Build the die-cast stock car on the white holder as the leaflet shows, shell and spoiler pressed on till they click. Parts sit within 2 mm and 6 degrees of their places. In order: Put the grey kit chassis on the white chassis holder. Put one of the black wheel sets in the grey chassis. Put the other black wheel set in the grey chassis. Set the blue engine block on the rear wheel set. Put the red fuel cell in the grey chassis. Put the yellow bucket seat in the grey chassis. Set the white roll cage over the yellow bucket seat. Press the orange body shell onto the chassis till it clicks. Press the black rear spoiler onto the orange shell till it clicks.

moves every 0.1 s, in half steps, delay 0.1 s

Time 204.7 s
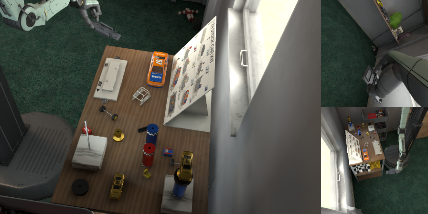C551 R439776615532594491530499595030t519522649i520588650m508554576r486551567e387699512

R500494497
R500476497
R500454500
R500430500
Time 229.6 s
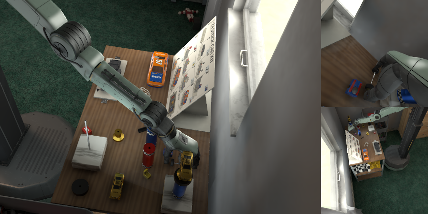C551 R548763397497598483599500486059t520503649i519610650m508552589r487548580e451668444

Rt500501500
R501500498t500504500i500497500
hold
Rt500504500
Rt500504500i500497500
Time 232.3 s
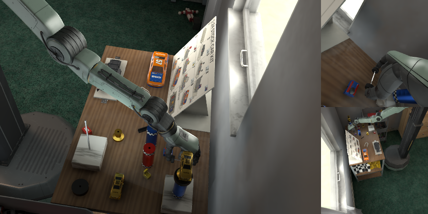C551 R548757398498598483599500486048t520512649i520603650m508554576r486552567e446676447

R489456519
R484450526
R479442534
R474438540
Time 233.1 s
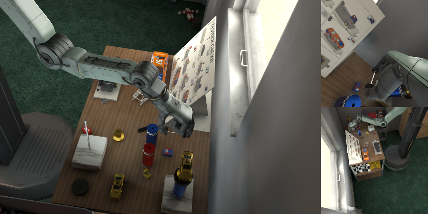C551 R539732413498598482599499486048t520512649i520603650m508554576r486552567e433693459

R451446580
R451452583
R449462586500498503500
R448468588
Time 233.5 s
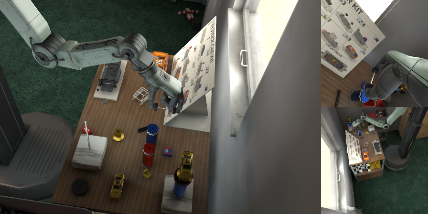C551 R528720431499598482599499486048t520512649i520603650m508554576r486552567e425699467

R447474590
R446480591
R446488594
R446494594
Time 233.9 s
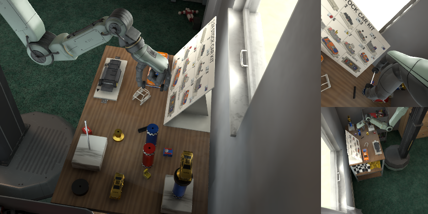C551 R516714450498598482599499486048t520512649i520603650m508554576r486552567e417705476

R446500591
R445506593
R445514593
R447522593
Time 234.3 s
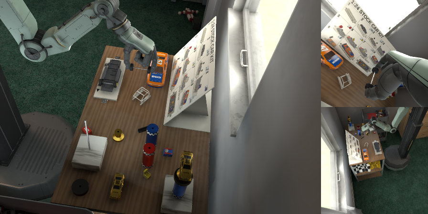C551 R506713468498598482599499486048t520512649i520603650m508554576r486552567e407709484

R448528591
R448534588502498501500
R450544585t501513499i500488499
R451552580
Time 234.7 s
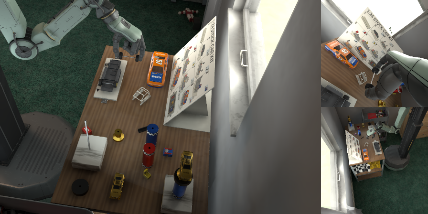C551 R492719491498598482599499487048t520512649i520603650m508554576r486552567e394712488

R454562575
R458570571
R462574561
R469572551
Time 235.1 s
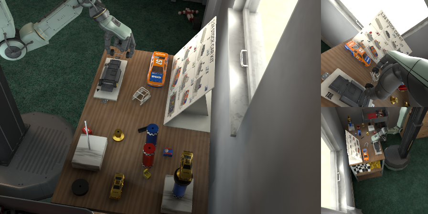C551 R483730506498598482599500487048t520512649i519603650m508554576r486552567e382713487

R477568540
R483560527
R489548516502498501500
R494538508
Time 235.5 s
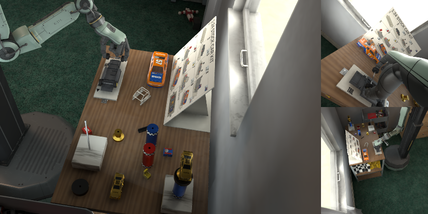C551 R477745516498598482599500487048t520512649i519603650m508554576r486552567e376713484

R498522503
R499508502
hold
hold
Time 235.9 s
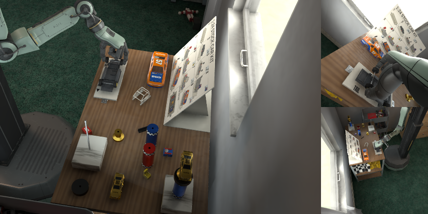C551 R476753518498598482599500488048t520512649i519603650m508554576r486552567e375713483

hold
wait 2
R504498501502500514500
R509498501503500527500
R509502501502500521500
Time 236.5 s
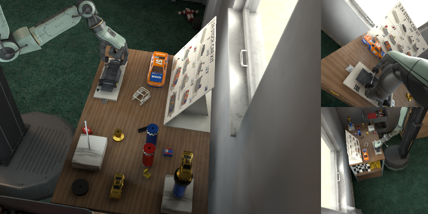C551 R476752518491598484599507488048t520512649i519603650m508554576r486552567e377713485

R504510501500500510500
R497508500
R493502500501500498500t500512499i502487500
R492506501500500490500
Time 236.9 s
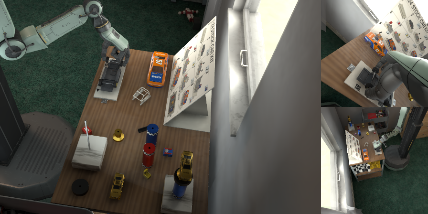C551 R476754518484597484598515488048t520512649i519603650m508554576r486552567e382713487

R494510501498500482500
R493512500497500480500
R496510499499500484500
R497508500
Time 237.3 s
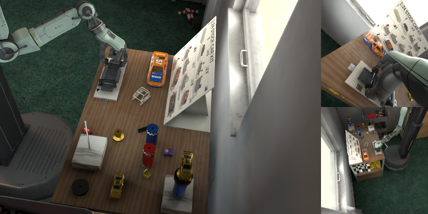C551 R475756518494598483599504488048t520512648i520603650m508554576r486552567e376713484

R500510500500500497500
R502510501
R500508500
R500506500
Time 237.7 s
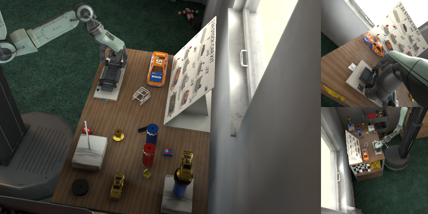C551 R475758519498598483599500488048t520512648i520603650m508554576r486552567e374713483

hold
R500502500
hold
hold
hold
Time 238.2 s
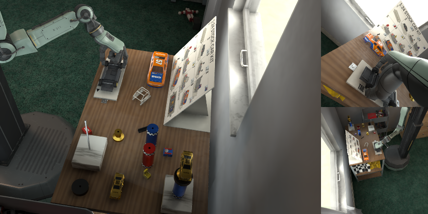C551 R475759519498598483599500488048t520512648i520603650m508554576r486552567e374713483

hold
Rt500506500i500494500
Rt499500500i500499500
Rt500499500i500501500
hold
Rt500499500i500501500
Rt500499500i500501500
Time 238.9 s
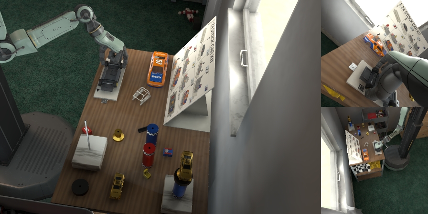C551 R475759519498598483599500488050t519510648i520605650m508554576r486552567e374713483

Rt500495500i500505500m500500501r500500501
Rt500491500i500508500m500499506r500498505
Rt500489500i500510500m500500507r500499506
Rt500491500m500500507r500499506
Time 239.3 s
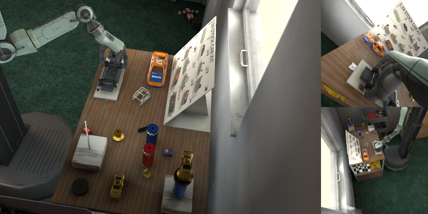C551 R475759519498598483599500488055t519508648i520608650m508554576r486552567e374713483

Ri500503500m500500507r500499506
Rm500499506r500499506
Ri500499500m500499505r500498505
hold
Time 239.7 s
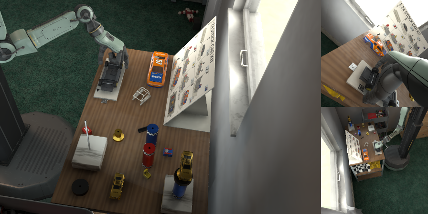C551 R475759519498598483599500488069t519497648i519616650m508553587r487550577e374713483

hold
R501476498t500505500i500497500
R503450495t500508500i500493500
R509430484t500511500i500490500
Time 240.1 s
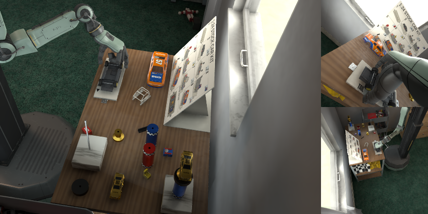C551 R475757518498598482599500488067t519498649i520614650m508553589r487548579e374713483

R516418470502500501500t500511500i500489500
R525412457504500501500t500511500i500489500
R531412446504500501500t500511500i500489500
R534418438504498501500t500501500i500498500
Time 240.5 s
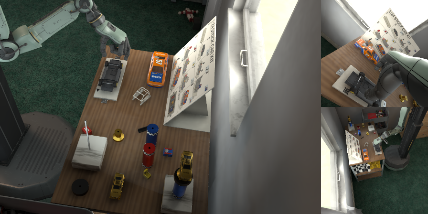C551 R479739512498599485599500488047t520511649i520601650m508553589r487548579e377713485

R538424432506498499500t500505500i500494500m500500499r500500499
R541434424508500499500t499500500i500498500m500500501r500500501
R545442419508500499500t500504500i500496500
R547452416508500499500i500498500m500500501r500500501
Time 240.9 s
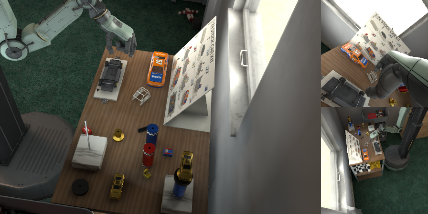C551 R487723497498600490599501489038t519517649i520594650m508553589r487548579e387713487

R549460412510498500500t501507499i501493499m500500498r500500498
R553470407511498498500t500502500i500499500m500500499r500500499
R554476406511500498500t500503500i500497500
R552484405511500498500t500498501i499503501m500500501r500500501
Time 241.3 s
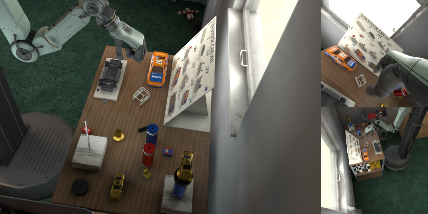C551 R498714478499600499600501490031t520521648i520589649m508553589r487548579e401710483

R551490404510498497500t500499500
R551500404508498499500
R552508405510500500500
R554516406511500498500
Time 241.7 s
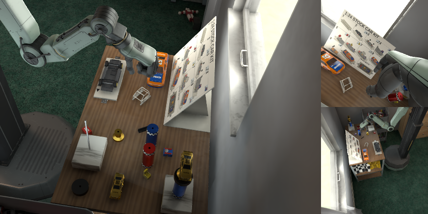C551 R508711460500600506600501492034t520520649i519592650m508552589r487548580e413706473

R554522406510500497500
R550526408508498499500
R549530410508498499500
R548536414507500497500
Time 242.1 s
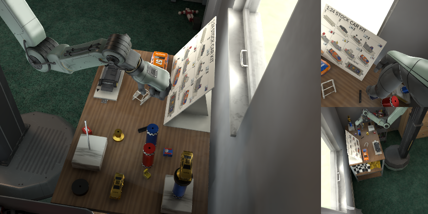C551 R521716437499599516600502493034t520520648i519592650m508553589r487548580e423699461

R543542421507500497500
R539546430506500499500
R537550440503500500500
R534556451501500498500
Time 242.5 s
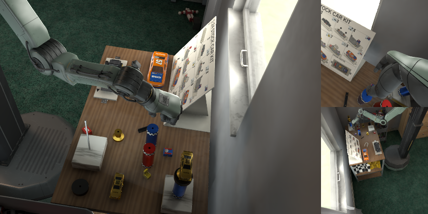C551 R530724419499598522600502494034t520520648i519592650m508553589r487548580e431690449

R529564462501500498500
R525568468501502498500
R514570480502502497500
R505568493
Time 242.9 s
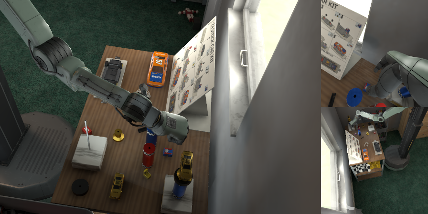C551 R537737409499597525600502494034t520520648i519593650m508553589r487548580e437682442

R498560503500502497500
R494546508
R494530508
R498512503500500500500
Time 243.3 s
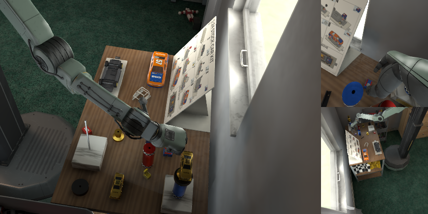C551 R537750408501597526600500494034t520520648i519593650m508553589r487548580e437681441

hold
hold
hold
R500518503t500503500i500496499
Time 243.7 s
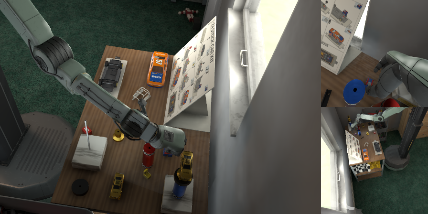C551 R536751408501597526600500494034t520520648i519593650m508553589r487548580e437681441

R502536501
R502540501t500507500i501492499m500500498r500500498
R501536498498500499500t500502500i500499500m500500501r500500501
R501530498t500503500i500498500m500500501r500501500
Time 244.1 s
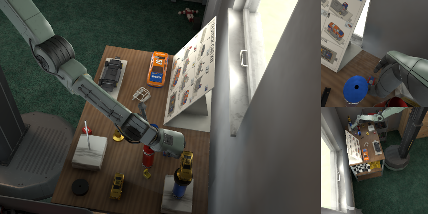C551 R537757409501597526600501494029t520523648i520588650m508552589r487548579e439679440

R500522500t500499500i500502500r500500501
R500512500i500501500
hold
hold
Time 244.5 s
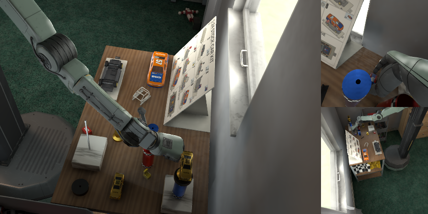C551 R537763409502597526600500494027t520524648i520588650m508552590r487549580e441676438

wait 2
Rt500503500i500498500
Rt500505500i500496500
hold
Rt500504500i500497500
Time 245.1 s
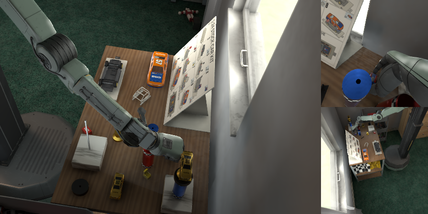C551 R537763409502597525600500494025t520526648i520587650m508552590r487548580e441676438

Rt500503500i500497500
Rt500503500i500497500
Rt500503500i500497500
Rt500504500i500496500
Rt499500500
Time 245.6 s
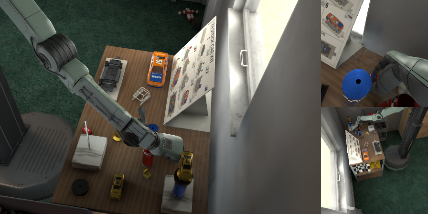C551 R537763409502597525600500494018t520531649i520583650m508552590r487548580e441676438

Rt500502500i500498500m500500499
Rt500507498i500494498m500500497r500500497
Rt501512497i501490497m500499496r500500496
Rt501512497i501489497m500500496
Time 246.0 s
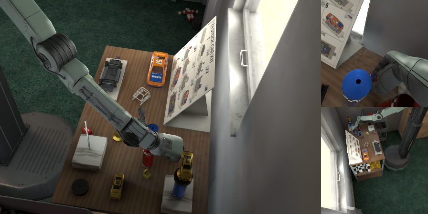C551 R537763409502597525600500494016t520532648i520581650m508553588r487548578e441676438

Rm500500496r500500496
Rm500500496
Rm500500496r500500497
Rm500500496r500501497
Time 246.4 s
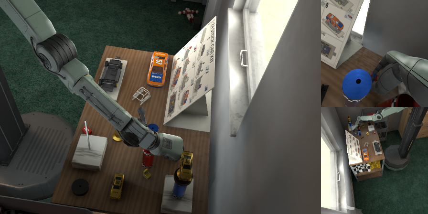C551 R537763409502597525600500494015t520533648i520581649m508552583r487548574e441676438

R500494500e500494500
R500480500m500500496r500501497e500482500
R500466500e500468500
R500458500m500501497r500501497e497462500
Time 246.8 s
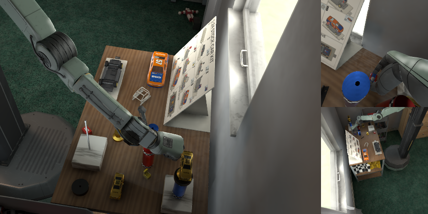C551 R537760409502597525600500494015t520533648i520581649m508552578r487550570e441674438

R500460500e500460500
R499472502e501466498
Rm500501499r500501499
hold
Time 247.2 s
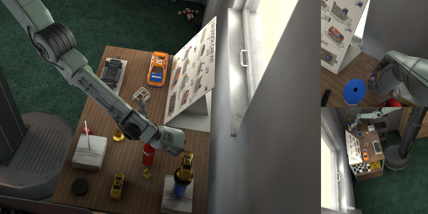C551 R537752409502597525600500494015t520533648i520581649m508553576r487550568e441666438

hold
hold
hold
R503474502502500501500
R508450506503502502500
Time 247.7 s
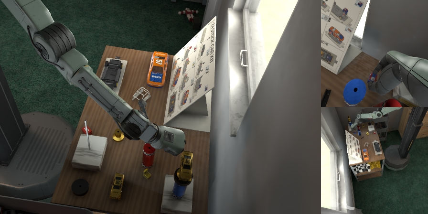C551 R537752409502597525600500494016t520533648i520581649m508554576r486551567e441666438

R505442511
R497444515502504501500
R491446516502506501500
R489448516502508501500
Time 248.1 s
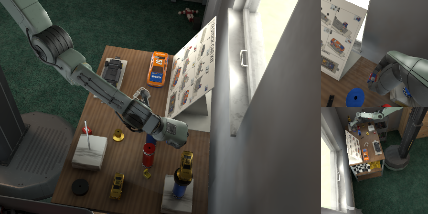C551 R537743410501596527600501492016t520533648i520581649m508554576r486551567e437672442

R483450517500510500500
R478452521500512500500
R474450523500514500500
R469452527498518499500
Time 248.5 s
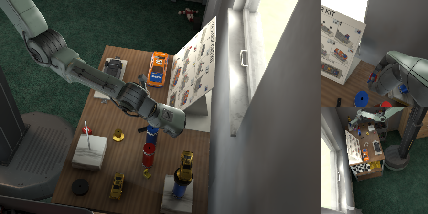C551 R534730415504596526599501484016t520533648i520581649m508554576r486551567e430680448

R464454534498522499500
R461456538500522500500
R458458546500526500500
R454462556502532501500
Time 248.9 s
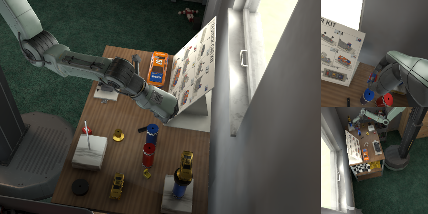C551 R526719422509597524595499468016t520533648i520581649m508554576r486551567e421689457

R449466562500536503500
R447470565500536503500
R446476567502538501500
R447482565502538501500
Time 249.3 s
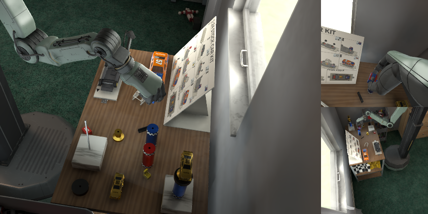C551 R515711434515597521583499444016t520533648i520581649m508554576r486551567e410696469

R447490565500538503500
R449496566500536503500
R450504568500536503500
R450510565500538503500
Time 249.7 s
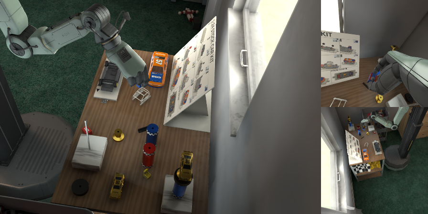C551 R504708449521597516563499423016t520533648i520581649m508554576r486551567e399700479

R450514565500538503500
R449520566500538503500
R449526566500536503500
R449534566500536503500
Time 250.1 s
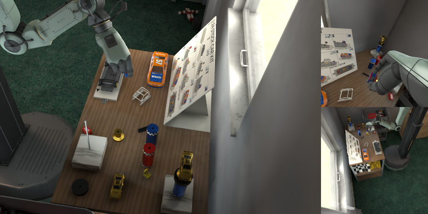C551 R494710461524597510541500409016t520533648i520581649m508554576r486551567e390702485

R450546565500538503500
R451560566500538503500
R454572563500534503500
R457584558500530503500
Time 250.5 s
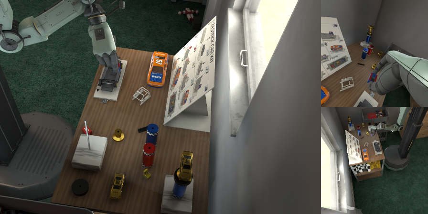C551 R481720476526597502510500400016t520533648i520581649m508554576r486551567e384703487

R465590546502526501500
R473592535502518501500
R480584525502512501500
R487572515
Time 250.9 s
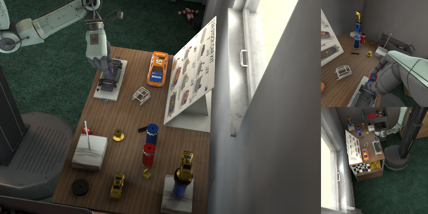C551 R473738486526596497490499401016t520533648i520581649m508554576r486551567e380703486

R494558508502502501500
R496546502
R499526502502500501500
R499510502
